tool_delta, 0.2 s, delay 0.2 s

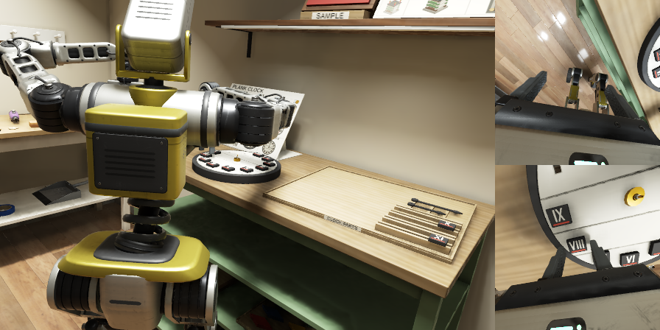R -124 328 1252, -1 100 0, 73 1 -68, 47. L -359 217 1107, 0 100 0, 100 0 0, 110. Base. Camera 388, 2 29 96, 100 -8 0

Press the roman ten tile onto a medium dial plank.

R511578479499499499500 L500500500 B500500500
